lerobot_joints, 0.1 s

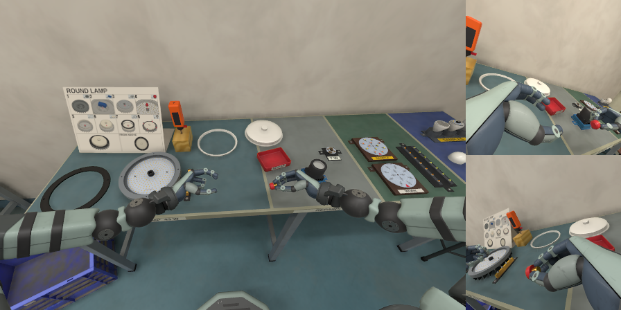R joints 138 61 -5 127 -38 -6 -22, 431 -163 991, 0 95 -32, 100 0 0, 6, tips 13 30 104, 17 49 105, 3 48 105, -10 44 102. L joints 98 58 47 130 -27 12 -26, 438 31 1010, -4 -98 -20, -100 5 -3, 36, tips 12 -15 104, 20 -63 105, 5 -64 106, -8 -34 55. Torso joints 720. Base. Camera 133 -6 1453, 68 -5 -73, -7 -100 0
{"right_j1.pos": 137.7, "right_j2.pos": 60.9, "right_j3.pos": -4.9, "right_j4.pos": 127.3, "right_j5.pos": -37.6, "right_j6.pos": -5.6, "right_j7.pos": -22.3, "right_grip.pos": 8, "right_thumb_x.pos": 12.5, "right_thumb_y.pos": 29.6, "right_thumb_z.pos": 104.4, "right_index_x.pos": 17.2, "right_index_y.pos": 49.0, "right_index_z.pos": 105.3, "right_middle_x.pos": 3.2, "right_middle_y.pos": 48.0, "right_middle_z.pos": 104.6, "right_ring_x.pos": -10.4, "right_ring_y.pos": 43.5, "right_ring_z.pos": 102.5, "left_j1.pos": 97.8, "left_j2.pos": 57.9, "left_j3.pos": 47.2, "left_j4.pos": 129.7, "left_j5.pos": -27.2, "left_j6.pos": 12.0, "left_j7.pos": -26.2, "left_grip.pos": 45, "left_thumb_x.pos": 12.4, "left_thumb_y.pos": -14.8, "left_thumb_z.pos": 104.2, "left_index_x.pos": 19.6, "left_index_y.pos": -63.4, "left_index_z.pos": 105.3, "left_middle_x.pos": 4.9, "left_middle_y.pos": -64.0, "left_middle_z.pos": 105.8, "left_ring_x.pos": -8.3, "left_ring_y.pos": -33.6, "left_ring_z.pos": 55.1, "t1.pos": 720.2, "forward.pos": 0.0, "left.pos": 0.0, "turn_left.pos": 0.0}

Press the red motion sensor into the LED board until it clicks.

{"right_j1.pos": 121.5, "right_j2.pos": 59.9, "right_j3.pos": 9.0, "right_j4.pos": 128.8, "right_j5.pos": -44.6, "right_j6.pos": -0.9, "right_j7.pos": -22.5, "right_grip.pos": 0, "right_thumb_x.pos": 12.9, "right_thumb_y.pos": 33.4, "right_thumb_z.pos": 103.4, "right_index_x.pos": 16.9, "right_index_y.pos": 45.1, "right_index_z.pos": 104.2, "right_middle_x.pos": 3.4, "right_middle_y.pos": 47.1, "right_middle_z.pos": 104.4, "right_ring_x.pos": -10.4, "right_ring_y.pos": 43.6, "right_ring_z.pos": 102.5, "left_j1.pos": 88.5, "left_j2.pos": 52.5, "left_j3.pos": 49.4, "left_j4.pos": 129.4, "left_j5.pos": -38.5, "left_j6.pos": 14.9, "left_j7.pos": -28.8, "left_grip.pos": 45, "left_thumb_x.pos": 12.3, "left_thumb_y.pos": -15.1, "left_thumb_z.pos": 104.1, "left_index_x.pos": 19.5, "left_index_y.pos": -63.3, "left_index_z.pos": 105.4, "left_middle_x.pos": 4.9, "left_middle_y.pos": -64.1, "left_middle_z.pos": 105.8, "left_ring_x.pos": -8.3, "left_ring_y.pos": -33.6, "left_ring_z.pos": 55.2, "t1.pos": 720.6, "forward.pos": -0.2, "left.pos": -0.1, "turn_left.pos": 0.0}
